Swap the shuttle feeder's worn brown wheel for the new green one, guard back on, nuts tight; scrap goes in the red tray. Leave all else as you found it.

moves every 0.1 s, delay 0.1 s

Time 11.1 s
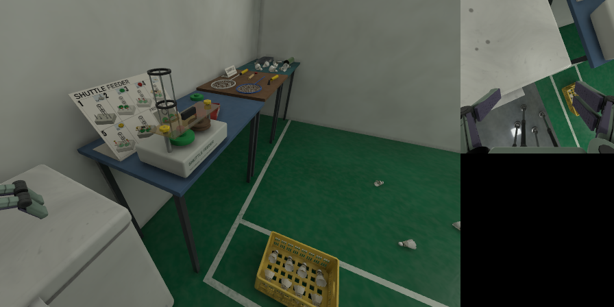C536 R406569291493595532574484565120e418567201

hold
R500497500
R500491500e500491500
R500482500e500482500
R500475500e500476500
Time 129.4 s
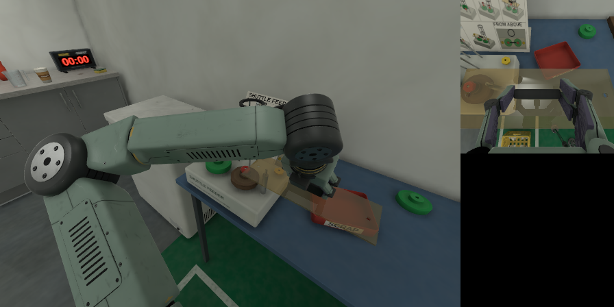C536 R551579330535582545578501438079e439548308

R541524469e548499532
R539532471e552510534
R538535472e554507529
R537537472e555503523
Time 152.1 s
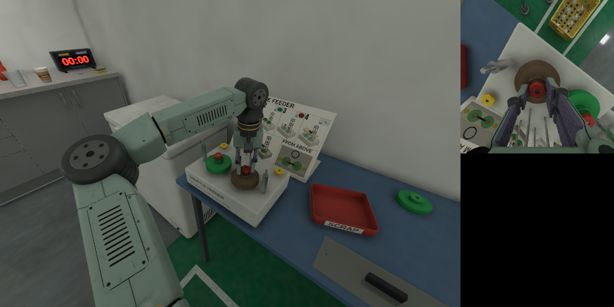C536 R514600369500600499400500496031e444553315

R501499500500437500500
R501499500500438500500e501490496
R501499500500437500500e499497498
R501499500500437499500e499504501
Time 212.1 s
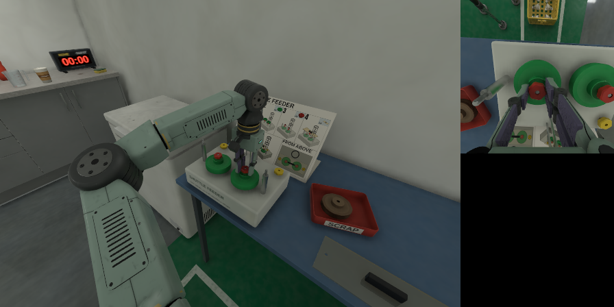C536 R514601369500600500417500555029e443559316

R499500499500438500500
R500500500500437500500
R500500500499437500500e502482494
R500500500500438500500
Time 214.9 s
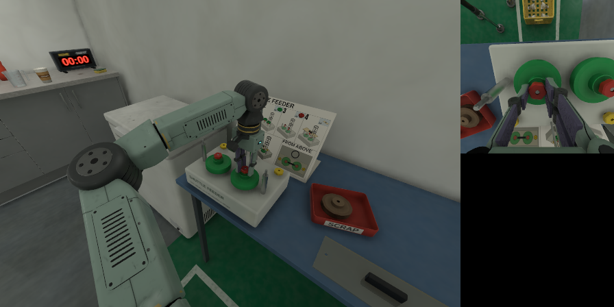C536 R514601369500600500425500566029e443559316

hold
R498499499500477501514
R498499499500454501511
R498500498500440500500
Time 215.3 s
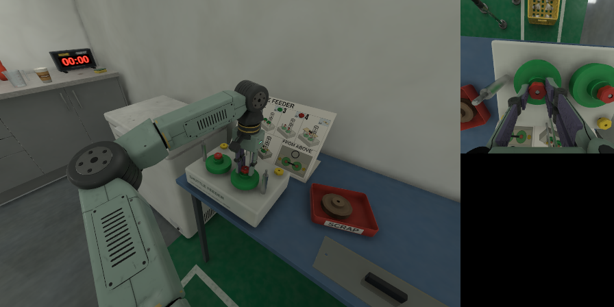C536 R514601369499600500413499550031e443558316

R499500499500438499500
R500500500500438500500
R500499500500438500500
R500500500500437500500
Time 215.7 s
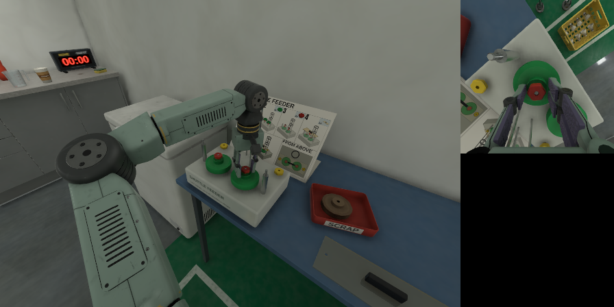C536 R514601368499600500406499465040e443553314

R500500500500438499500
R500500501500438499500e500495498
R500500500500438499500
R500500500500445500500e498504501
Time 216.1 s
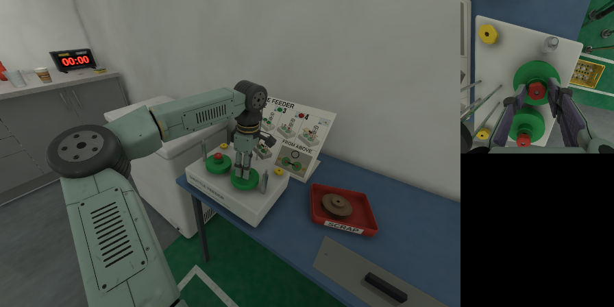C536 R514601369500600500467500406040e444548312

R500500500500459500480e499506502
R501500500500489500500
R500500500500518500500
R500500500500531500500
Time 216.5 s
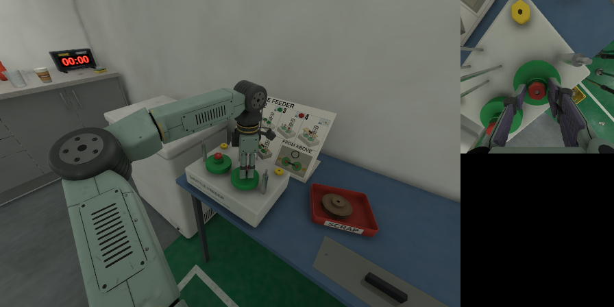C536 R514601368500600500505500400040e443549312

R500500500500529500500
R500500500500525500500
R500500500500523500500
R500500500500522500500
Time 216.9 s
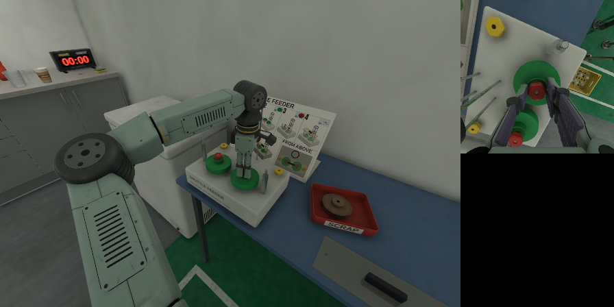C536 R514601369500600500466500406031e443552314

R500500499500522500500
R500500499500522500500
R500500499500522500500
R500500499500521500500
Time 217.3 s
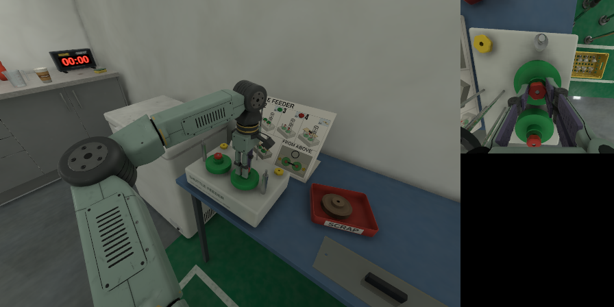C536 R514601369500600500439500421030e443555314

R500500499500522501500
R500500498500522501500
R500500498500522500500
R500500498499522500500
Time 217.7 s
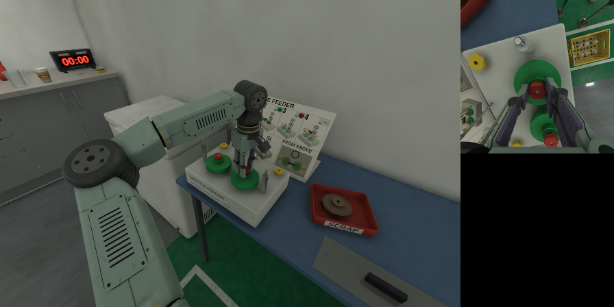C536 R514601369500600500418500443030e443557315

R500500498499522500500
R500500498500521500500
R499500498500522501500e500491497
R499500498499522501500
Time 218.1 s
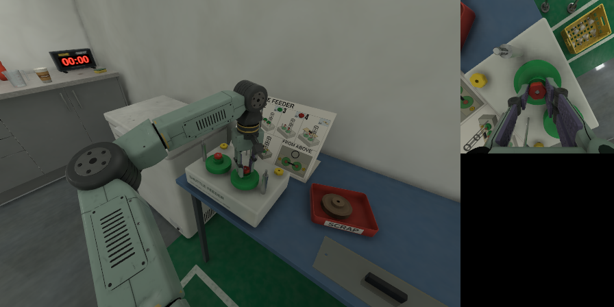C536 R514601369500600500404500471030e443559316

R499500498499521500500
R499500498499521500500
R499500498499521501500
R499500498500522501500
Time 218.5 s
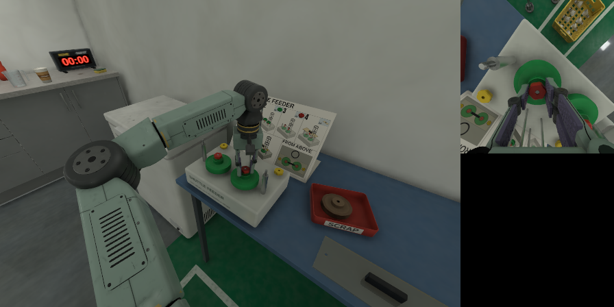C536 R514601369500600500400500501030e443557315

R499500498500522501500
R499500498499522501500
R499500498499522501500
R499500498500522501500
